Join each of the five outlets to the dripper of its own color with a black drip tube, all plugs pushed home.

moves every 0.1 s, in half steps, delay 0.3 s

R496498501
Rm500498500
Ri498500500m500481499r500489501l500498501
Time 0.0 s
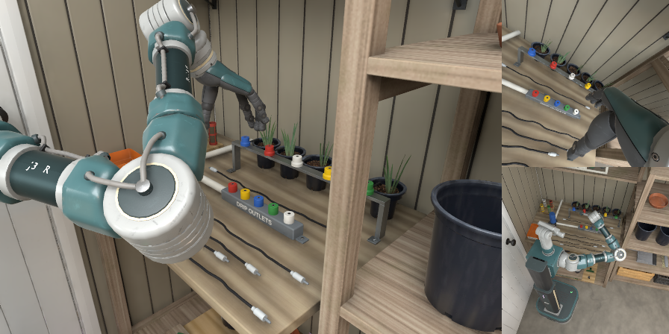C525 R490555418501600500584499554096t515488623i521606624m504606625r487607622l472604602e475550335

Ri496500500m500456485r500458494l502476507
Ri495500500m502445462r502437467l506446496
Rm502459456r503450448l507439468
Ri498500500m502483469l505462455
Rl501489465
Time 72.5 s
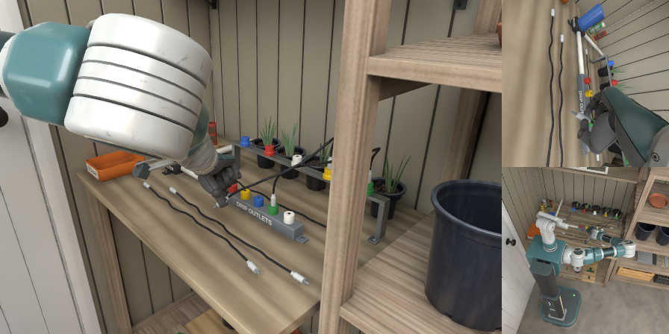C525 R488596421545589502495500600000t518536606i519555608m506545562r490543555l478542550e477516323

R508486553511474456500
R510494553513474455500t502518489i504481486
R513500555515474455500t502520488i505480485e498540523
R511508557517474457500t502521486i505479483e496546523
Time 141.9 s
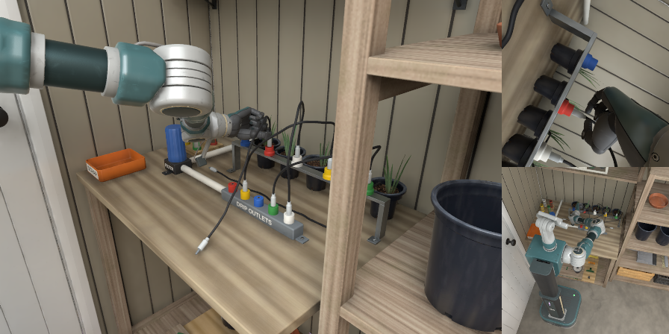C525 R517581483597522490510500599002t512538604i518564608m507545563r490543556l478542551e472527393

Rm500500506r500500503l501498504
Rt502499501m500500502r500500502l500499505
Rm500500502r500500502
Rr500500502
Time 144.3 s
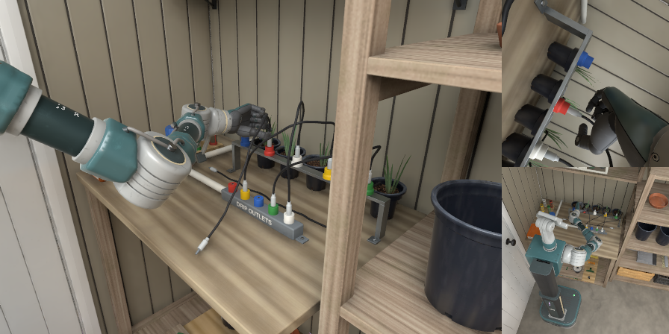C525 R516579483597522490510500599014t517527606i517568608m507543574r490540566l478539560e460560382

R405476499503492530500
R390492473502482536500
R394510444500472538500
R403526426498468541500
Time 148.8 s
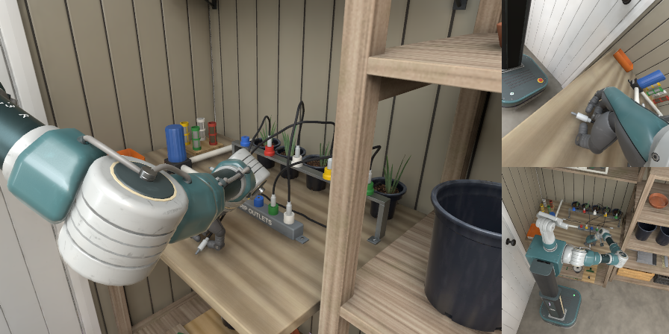C525 R476618410504600505419500558010t517529606i517565608m507543574r490540566l478539560e469546325

Rt500502500i500495500
Rt500503500i501495500
Rt500504500i501495500
Rt501502498i501497498
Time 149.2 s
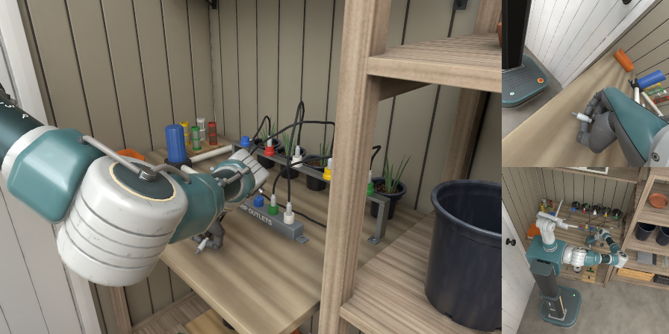C525 R476618410504600505419500558004t517532607i518559608m507543574r490540566l478539560e469546325

Rt501508495i501493495m500500497r500500497l501501498
Rt502513492i502489491
Ri502489492m500500497r500500497l501501497
Rt501514493i502487492m500500497r500500497
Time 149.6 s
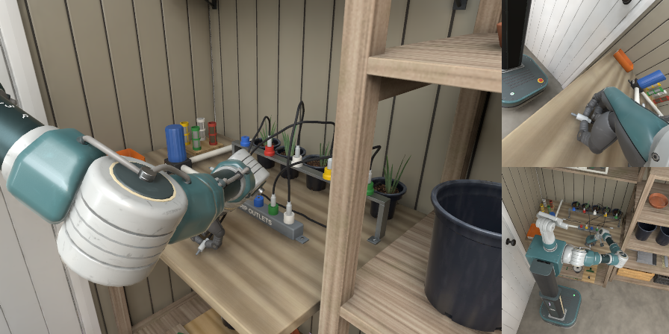C525 R476618410504600505419500558001t517534607i519556609m507543574r490540566l478539560e469546325

Rt501513494m500500497l501500498
Rt501509496i500491495m500500497r500500497l500500498
Rt501506498i500494497m500500497l500500498
Rm500500497r500501497l500500498
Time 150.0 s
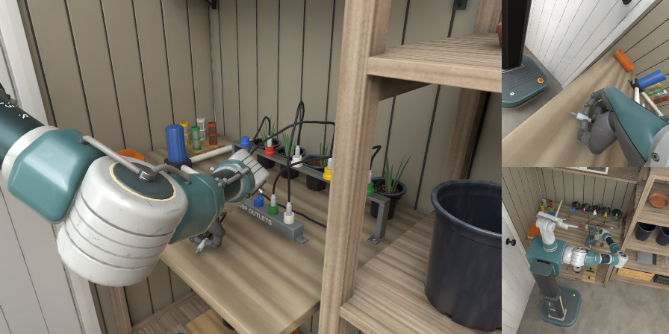C525 R476618410504600505419500558000t518535606i521555608m507544570r490540562l479540556e469546325

Rt501506497m500500497l500501498
Rm500500497r500501497l500501498
hold
Rt502508496i501491495m500501499r499501499l500501499
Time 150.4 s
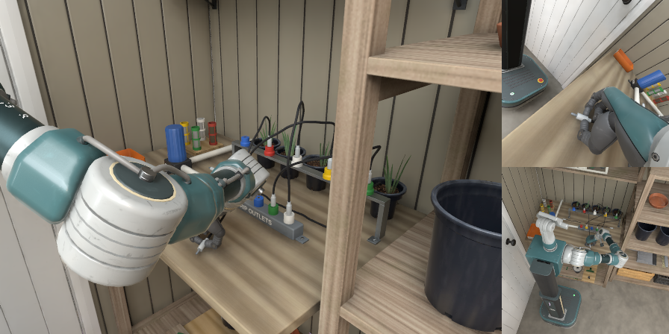C525 R476618410504600505419500558000t517535606i520556608m507544566r490541559l479540554e469546325

R498496500t502513493i502487492
R498492500t502515491i502485490r500501500
R498484500t502516491i503485490r500501499
R496474501l500500499
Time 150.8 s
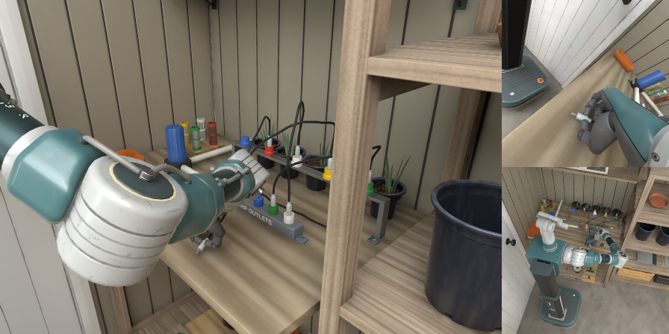C525 R476618410504600505419500558000t518535606i520555608m507544563r490542557l478541552e469546325

R499450504504502497500
R500432514509504494500m500501499
R503430532520510485500
R506444550528518475500
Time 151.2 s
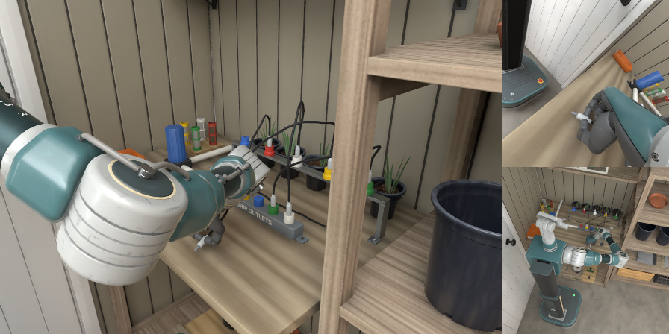C525 R476615410504600505419500558000t518535606i519555608m507545563r490543556l478542551e469545324

R507456558534522470500
R508464562536520470500t502518490i504483488e495492483
R508470562535520468500t503521488i505481486
R508474562533520466500t503523485i505478483
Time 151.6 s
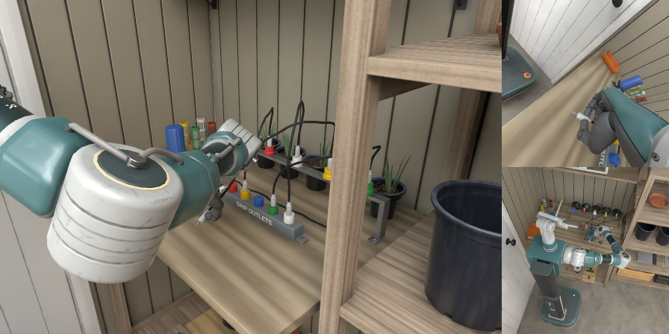C525 R477602416515597517423501564000t518535606i519555608m507546562r490543556l478542551e469541319

R506478562531520465500t503526482i506476480
R506480562531520463500t504528479i507474476
R506482564528520461500t505530476i508472473
R508486565528520461500
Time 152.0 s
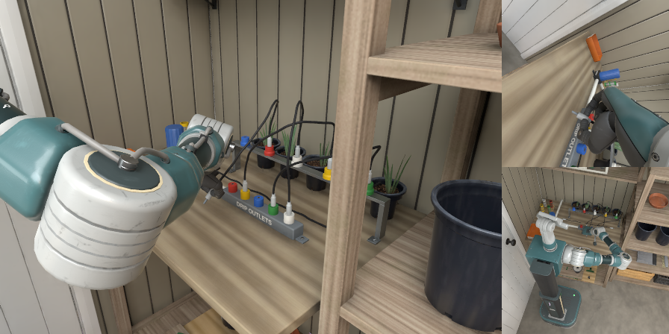C525 R481595429539585535433500574000t518536606i519555608m507546562r490543556l478542551e468541318

R513496567526522459500t504529478
R515504569526522459500t504528478
R517512570524524458500
R519520566520522460500
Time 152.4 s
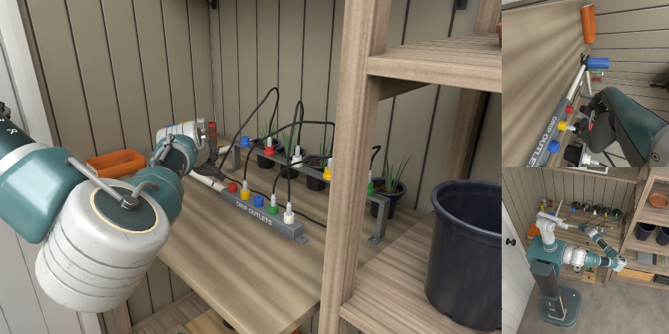C525 R483591443564563544444500583000t519537606i518556608m507546562r490543556l478542551e463554323

R518526548512516472500
R519526529505508483500t504527479i508470471
R514518512
hold
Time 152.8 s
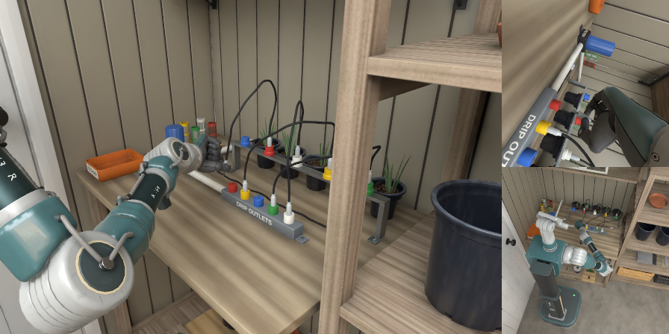C525 R487591457584535541456499590000t518538605i518557609m507546562r490543556l478542551e445576336

R500502500
hold
hold
hold
